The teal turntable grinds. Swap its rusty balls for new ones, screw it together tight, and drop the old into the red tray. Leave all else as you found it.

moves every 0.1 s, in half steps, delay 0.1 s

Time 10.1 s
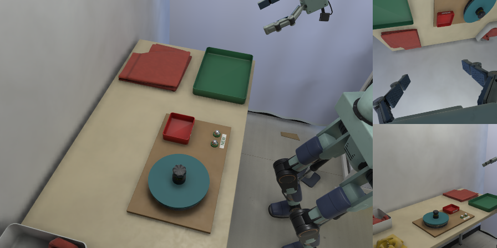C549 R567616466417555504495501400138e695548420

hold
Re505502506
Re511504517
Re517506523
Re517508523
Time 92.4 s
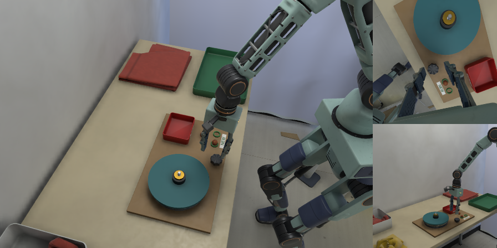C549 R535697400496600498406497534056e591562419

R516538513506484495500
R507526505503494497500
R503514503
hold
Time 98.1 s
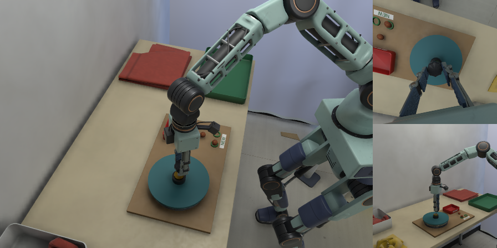C549 R505690379499600502533502406040e570586425

R497504500500492500500
R500502500
hold
R500500500500500500500
hold
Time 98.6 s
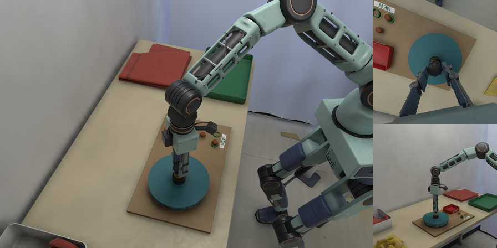C549 R504690379499600502536502407040e570587425

R500504500
R500508500
R500512500
R502512499
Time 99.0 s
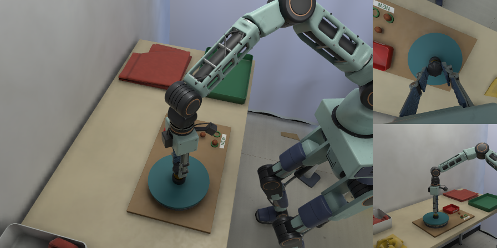C549 R504692379499600502536502407040e569587425

R500512500
R500510500
hold
hold
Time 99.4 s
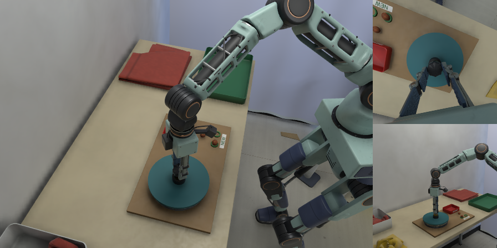C549 R504694379499600502536503407040e569588425

R500502500500544500500
R500502500500590500500
R500502500500610500500
R500502500500608500500
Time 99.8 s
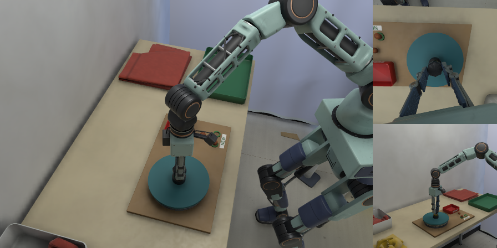C549 R504693378499600502483502402040e570585421

R500502500500608500500
R500502500500608500500
R500502500500608500500
R500502500500608500500
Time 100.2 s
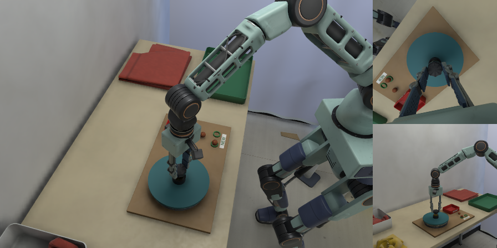C549 R504693378499600502416500445040e571581415

R500502500500608500500
R500502500500608500500
R500502500500608500500
R500502500500608500500e505492475
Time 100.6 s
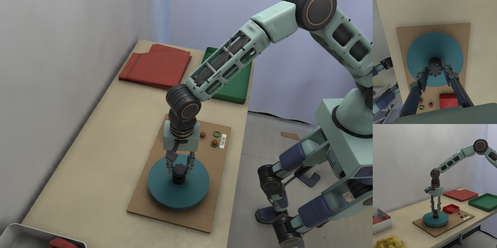C549 R504693378499600501403499524040e573578408

R500502500502608499500
R500502500500608500500
R502502499500610500500
R502502499500610500500
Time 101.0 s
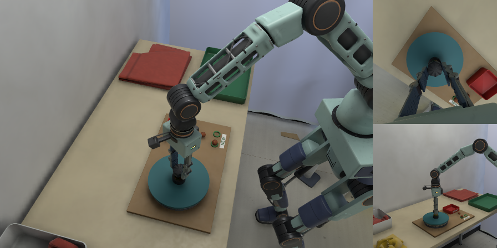C549 R504693378499600501452498588040e575577401

R502502499500608500500
R502502499499606498500
R502502499499608498500
R502502499499608498500
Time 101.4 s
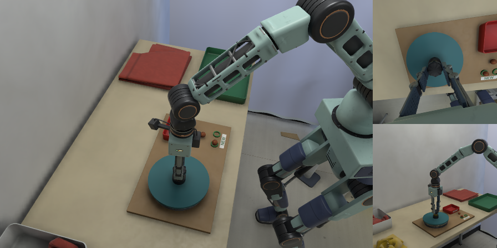C549 R504693378499600501531499595040e577576394

R502502499500608500500
R502502499500608500500
R502502499500608500500
R502502499500608500500
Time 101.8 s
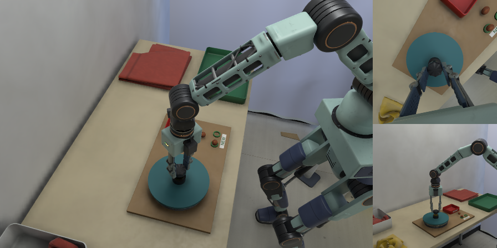C549 R505693378499600501591500542040e578576387

R502502499500608500500
R502502499500608500500
R502502499500610500500e503508476
R502502499500608500500
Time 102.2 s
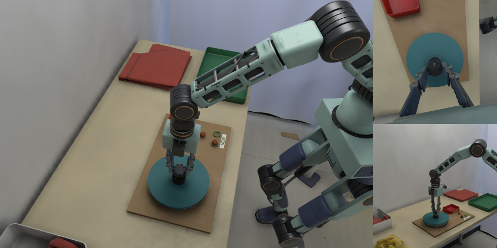C549 R505693378499600501592501461040e580578380

R500502500500608500500
R500502500500608500500
R500502500500608500500
R500502500500600500500
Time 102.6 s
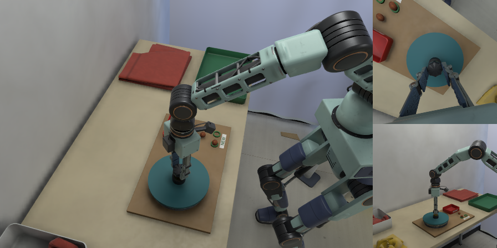C549 R505693378500600501534501406040e581580374

R500502500500562500500e504514473
hold
hold
R500502500500500500500
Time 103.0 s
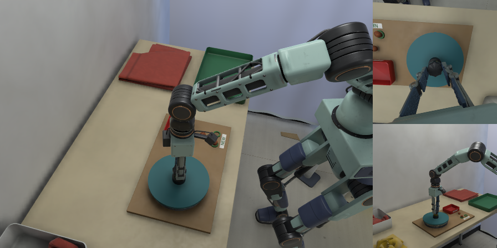C549 R505693378500600501507501400040e582582370

hold
hold
R500502500500498500513
hold
hold
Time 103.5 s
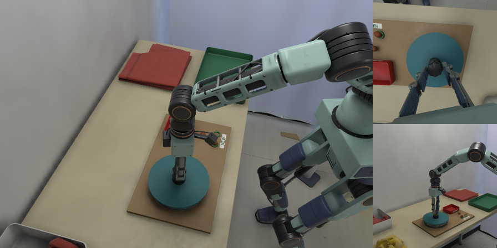C549 R505693378500600501508501400052e582582370

hold
R498500501500492500500
R500500500500456500500
R500498500499414498500
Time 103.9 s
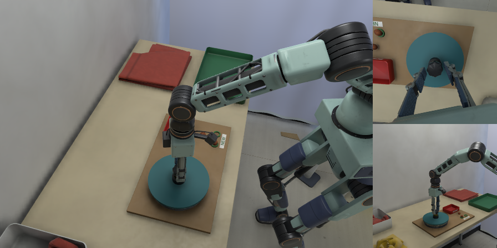C549 R505694378500600501522502402053e581581371

R500498500499396498500
R500500500500392500500
R502500499498392501500
R502500499498392501500
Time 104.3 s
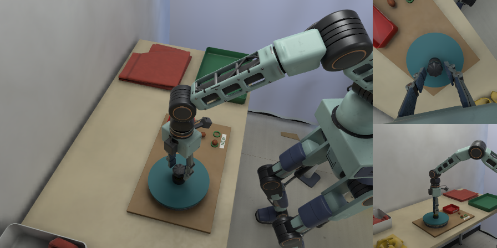C549 R505693378500600501586501448053e580579378

R500500500500392500500
R499500498500390500500
R498500501500390500500
R498500501500392500500
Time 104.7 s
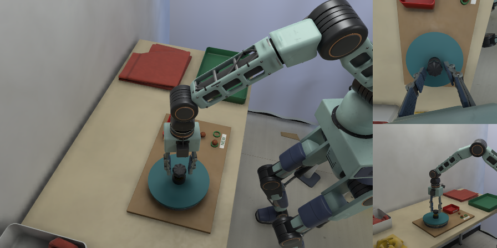C549 R505693378499600501596500528053e578577385

R500500500500392500500
R500500500500392500500
R500500500500392500500
R500498500499392498500
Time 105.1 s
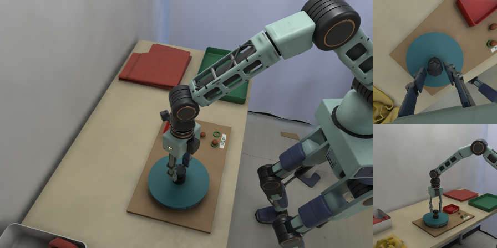C549 R505694378499600502545499589053e577576392

R500498500500392500500
R500500500500392500500
R500502500500390500500
R498502501500392500500
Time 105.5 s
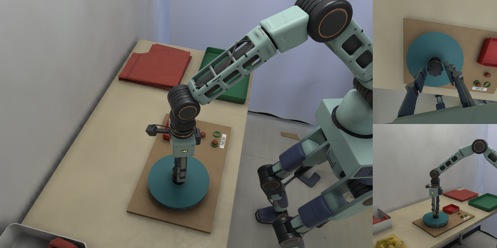C549 R504693378499600502465498594053e575577399

R501500502500392500500
R500500500500394500500
R500500500500392500500
R500500500500392500500
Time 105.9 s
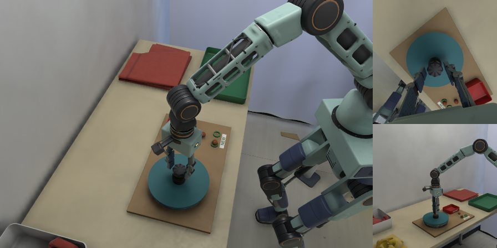C549 R504694378499600502407498538053e574578406

R500500500500392500500
R500500500500392500500
R500502500500394500500
R500500500500392500500
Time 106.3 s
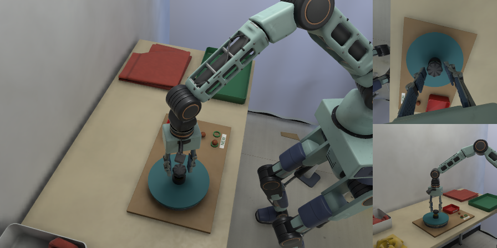C549 R504694378499600502409500459053e572580412

R500500500500390500500
R500500500500392500500
R500500500500392500500
R500500500500392500500
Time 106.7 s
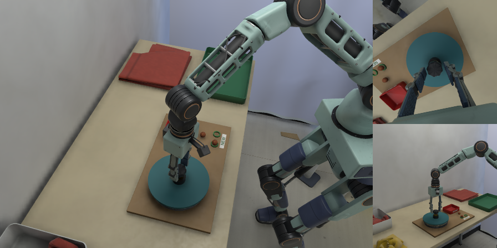C549 R504694378499600502469502405053e570584419

R500502500500392500500
R500500500500400500500
R500500500500436500500
R500500500
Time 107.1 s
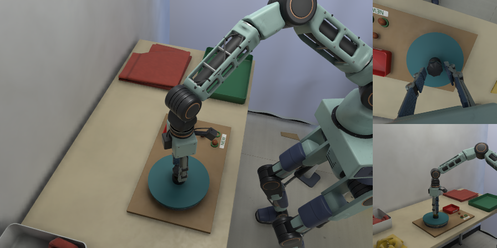C549 R504694378499600502536503407053e569587424

hold
hold
R500500500500500500475
hold
hold
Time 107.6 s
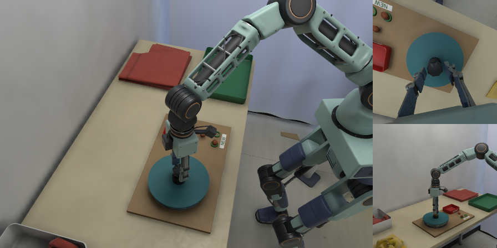C549 R504694379499600502537502407049e569587424

hold
hold
hold
R500500500500508500500
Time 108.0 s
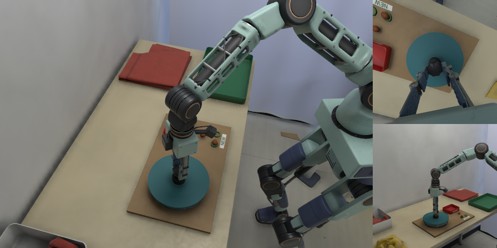C549 R504694378499600502537503407039e569587424

R500500500500546500500
R500500500500586500500
R500500500500604500500
R500500500500608500500e505486478
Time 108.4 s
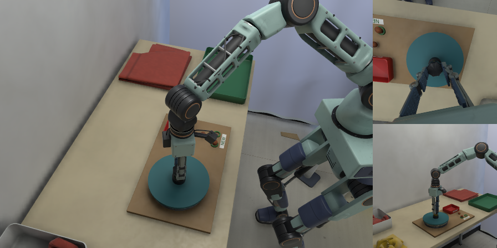C549 R504694378499600502494502400039e570584420

R500500500500608500500
R500500500500608500500
R500500500500610500500
R500500500500608500500
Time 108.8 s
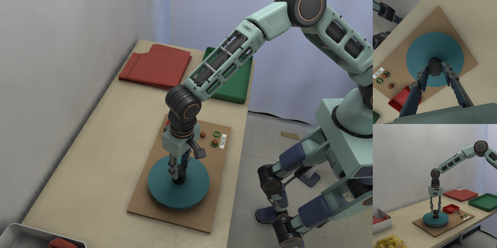C549 R504694379499600502422501437039e572581414

R500500500500608500500
R500500500500608500500
R499500498500608500500
R499500498500608500500
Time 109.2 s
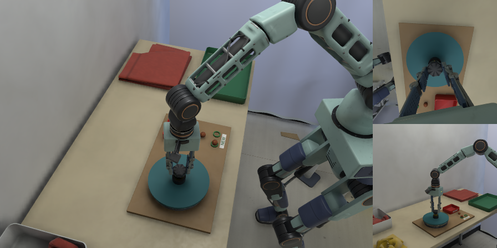C549 R504694378499600502401499514039e573578407

R499500498500608500500
R499500498500608500500
R499500498500608500500
R499500498500608500500
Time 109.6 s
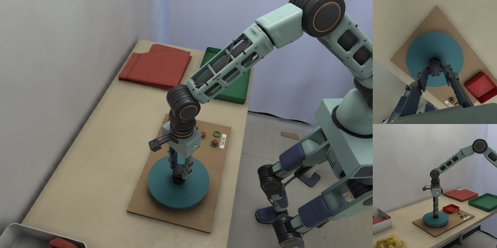C549 R504694378499600502443498582039e575577400

R499500498500608500500
R499500498500608500500
R499500498500610500500
R500500500500608500500
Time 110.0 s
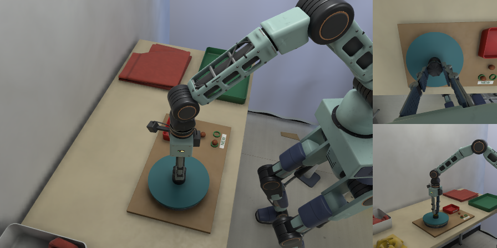C549 R505694378500600501522499598039e577577392

R500500500500606500500
R500500500500608500500
R500500500500608500500e505502475
R500500500500610500500
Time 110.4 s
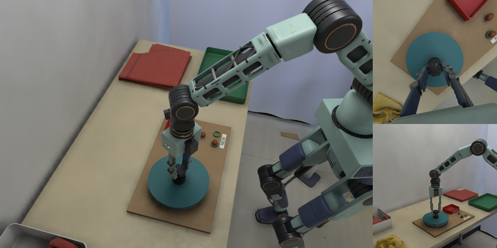C549 R505694378500600501580500560039e578577387

R500500500500610500500
R500500500500608500500
R500500500500606500500
R500500500500608500500
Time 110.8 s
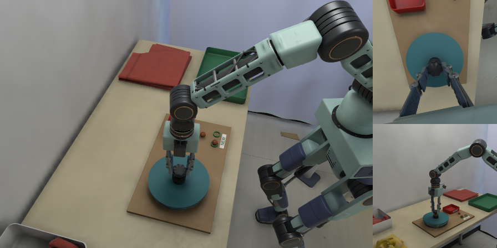C549 R505694378500600501596501472039e579578379

R500500500500610500500
R500500500500610500500
R500500500500610500500
R500500500500600500500
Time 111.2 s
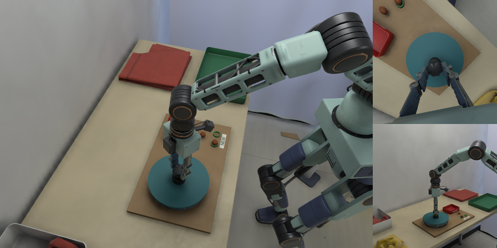C549 R505694378499600501544501410039e581581372

R500500500500562500500
R500500500500522500500
hold
hold
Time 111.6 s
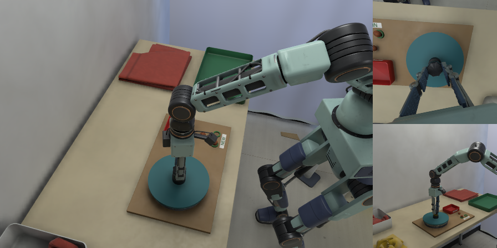C549 R505694378499600501508501400039e581582370

R500500500500500500513
hold
hold
hold
